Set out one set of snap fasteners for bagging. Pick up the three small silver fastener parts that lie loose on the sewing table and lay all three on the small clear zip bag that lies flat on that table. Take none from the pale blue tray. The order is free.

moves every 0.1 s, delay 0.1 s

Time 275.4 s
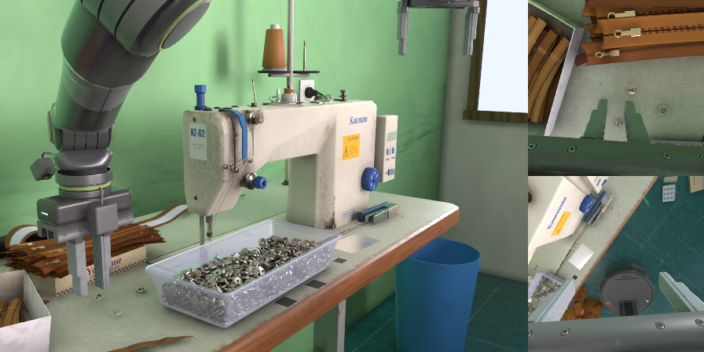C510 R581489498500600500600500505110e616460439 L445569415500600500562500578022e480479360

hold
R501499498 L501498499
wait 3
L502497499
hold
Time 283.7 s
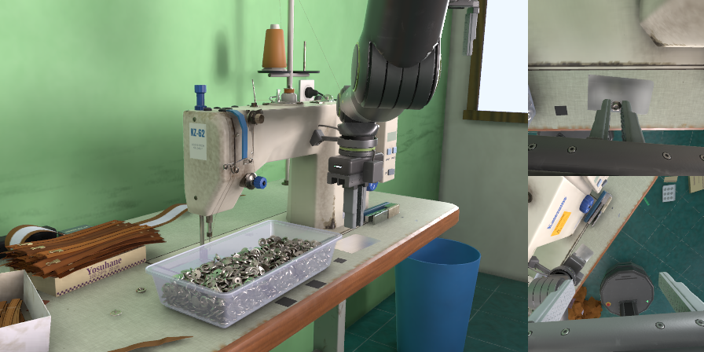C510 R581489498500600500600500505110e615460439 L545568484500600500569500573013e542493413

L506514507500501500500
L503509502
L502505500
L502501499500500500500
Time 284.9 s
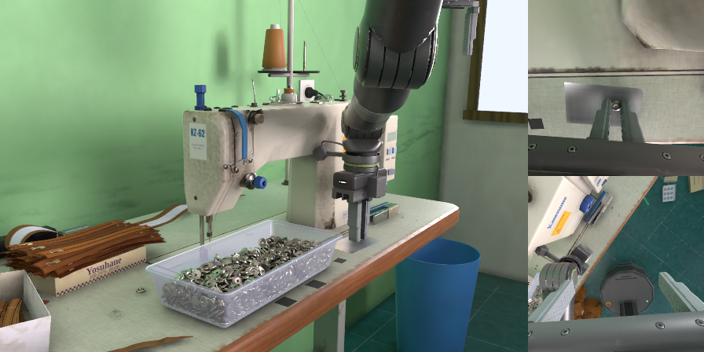C510 R581489498500600500600500505110e615460439 L547574487500600500569500572013e543489419

L501498499
hold
hold
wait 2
L499493497
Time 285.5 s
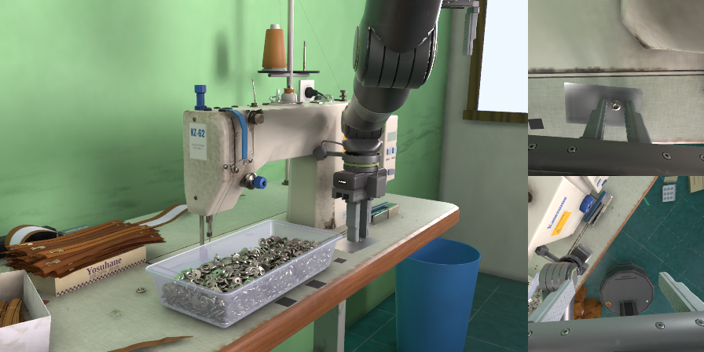C510 R581489498500600500600500505110e615460439 L547574487500600500569500572023e543489419

L497487494500499500500
L493481488500498500500
L488477482500497500500
L482474473500497500500
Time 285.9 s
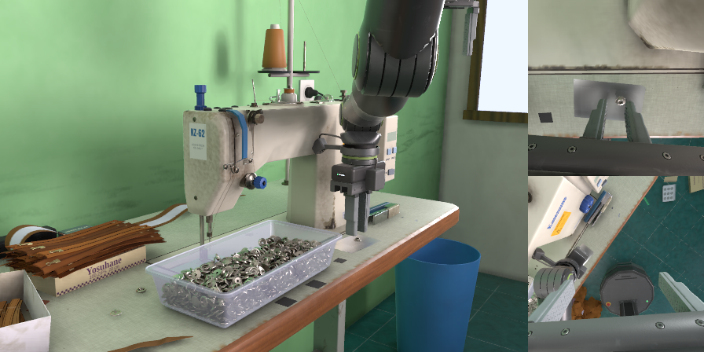C510 R581489498500600500600500505110e615460439 L545568484500600500568500573023e541494411

L477474465500497500500
L473477460501496500500
L472481458501496500500
L470485456500496500500
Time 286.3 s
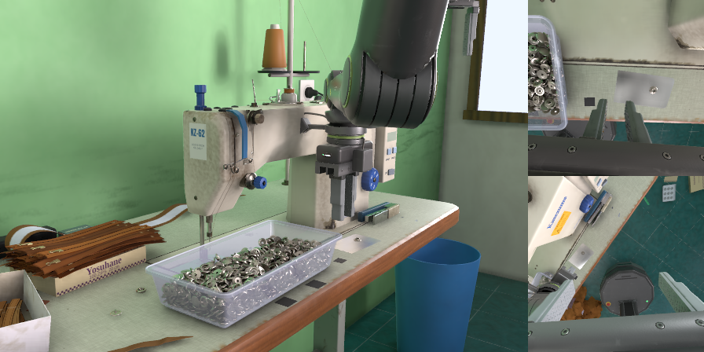C510 R581489498500600500600500505110e615460439 L534557469500600502564498577023e534502392

L469488456500497500500
L468491455500497500500
L468493455500497501500
L467494457500497501500
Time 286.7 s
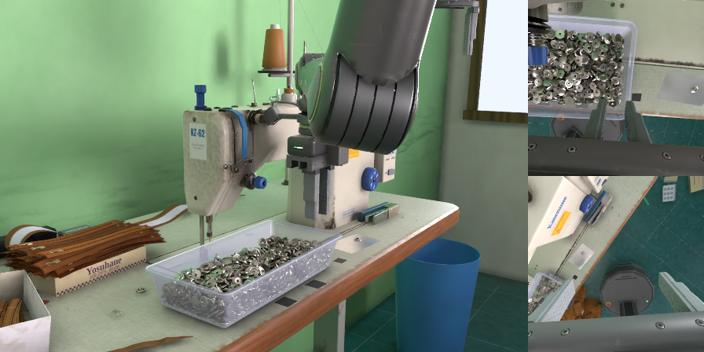C510 R581489498500600500600500505110e615460439 L520553450500600502560498580023e521503372

L466495458500497501500
L464496460500496501500
L462498461
L460499463499497500500
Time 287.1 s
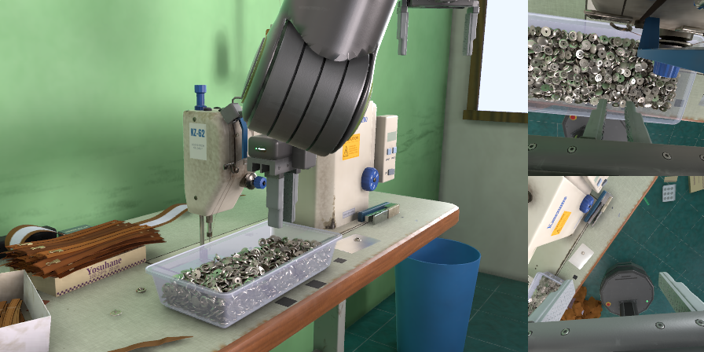C510 R581489498500600500600500505110e616460439 L505551432499600503556499583023e505496355

L458499465499496501500
L457500468499496501500
L456502469499496500500
L455504472499496500500
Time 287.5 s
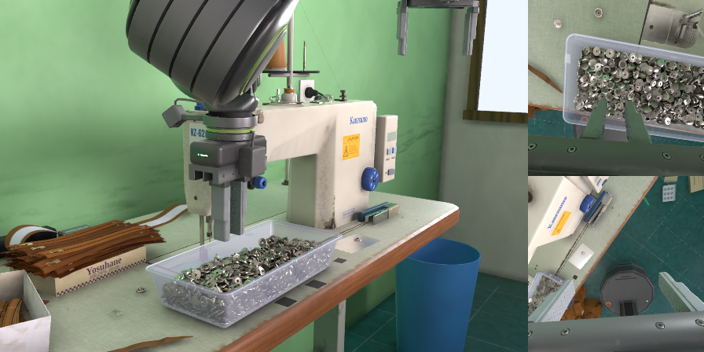C510 R581489498500600500600500505110e616460439 L486551417498600501551500586023e487482343

L454506474499496500500
L453512479499495500500
L455518485499494500500
L464524494500495500500
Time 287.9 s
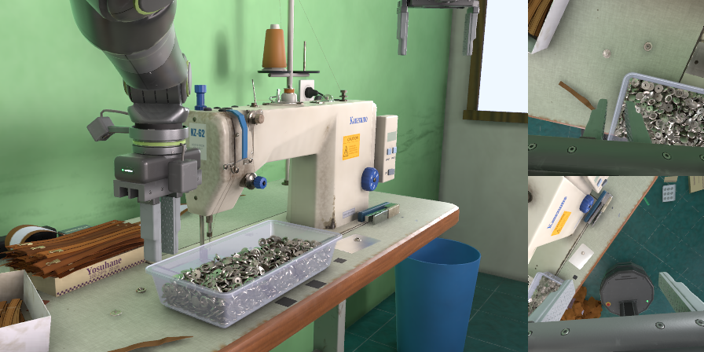C510 R581489498500600500600500505110e616460439 L465556406499600499545501589023e479473341

L474528503501495500500
L485525508501496500500
L493519510500498500500
L498513509500499500500
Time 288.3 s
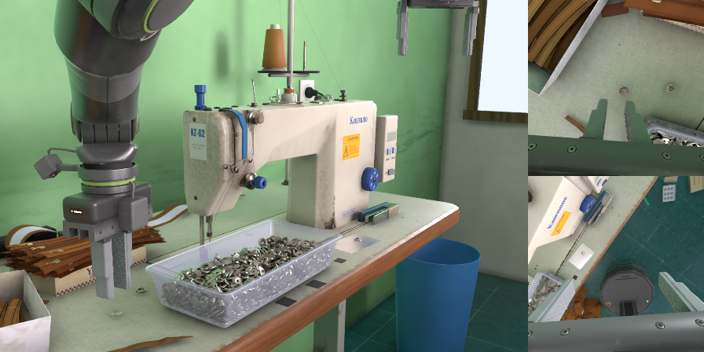C510 R581489498500600500600500505110e616460439 L455567408500600500539500592023e481478349

L500508506501499500500
L501503502
hold
L501499499
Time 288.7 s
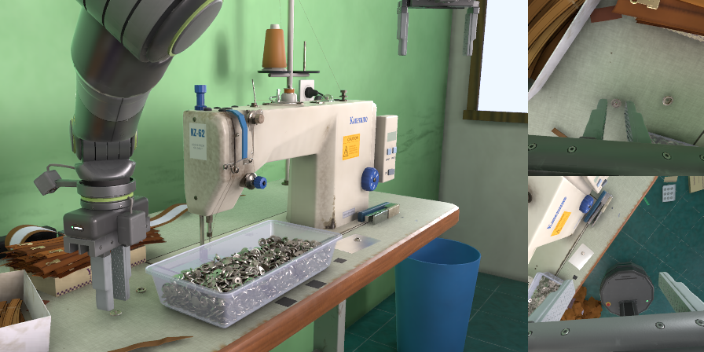C510 R581489498500600500600500505110e616460439 L454571410500600500538500593023e482480352

hold
L501500500
L501502500
L501505499
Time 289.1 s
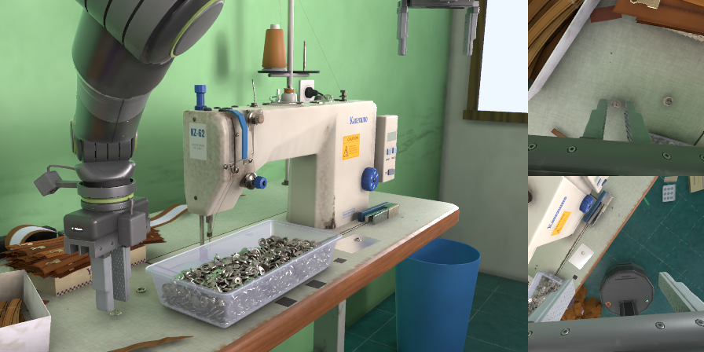C510 R581489498500600500600500505110e616460439 L454571410500600500538500593023e483481352

L501506499
L501505500
L501504500
L501503499
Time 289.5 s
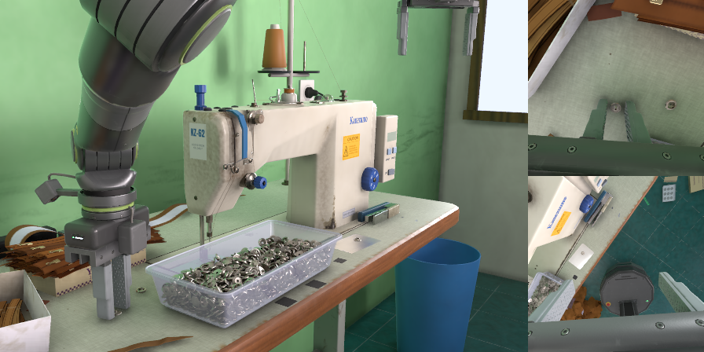C510 R581489498500600500600500505110e616460439 L454574411500600500538500593023e484482354

hold
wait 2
L501501499500500500486
hold
hold
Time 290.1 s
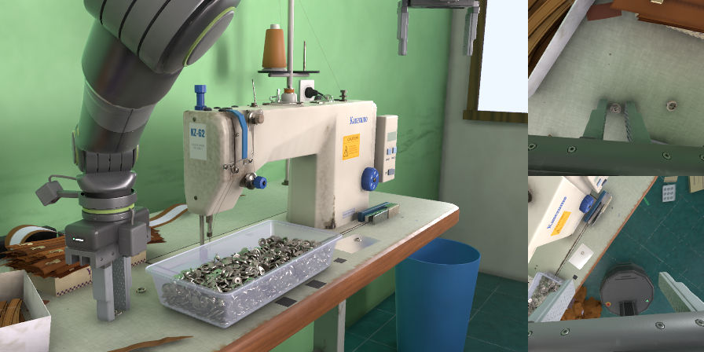C510 R581489498500600500600500505110e616460439 L454574411500600500538500593023e484482354

hold
hold
hold
L501501499500499500494
hold
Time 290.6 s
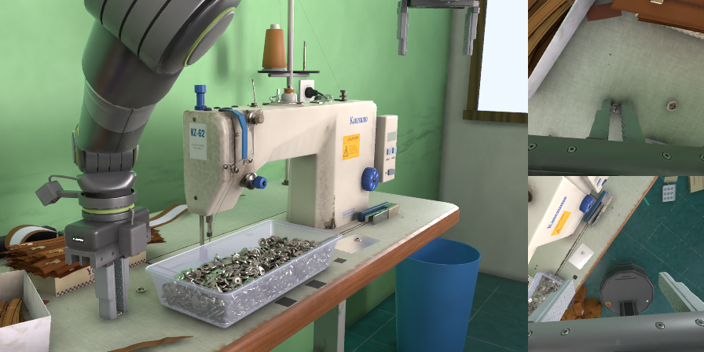C510 R581489498500600500600500505110e616460439 L454574411500600500537500593013e484482355

hold
L501497496500501500500
L501492494
L501482491500502501500
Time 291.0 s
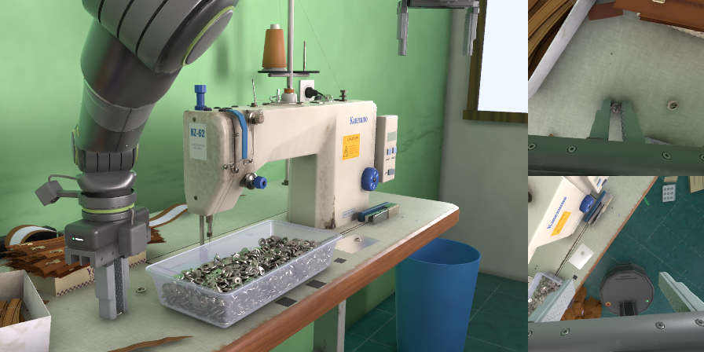C510 R581489498500600500600500505110e616460439 L454573410500600500538500592013e483481353

L505474489500502502500
L513468489500504502500
L521464493499505501500
L531468501500505501500
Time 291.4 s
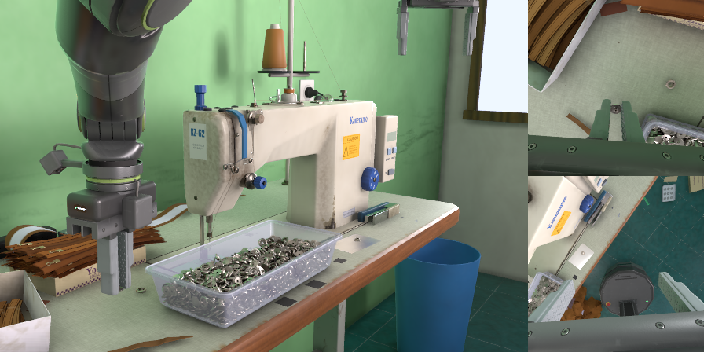C510 R581489498500600500600500505110e616460439 L459560406497600499543502590013e479474342

L540475509500505500500
L545483516501505500500
L545489521501504500500
L545493523501503500500
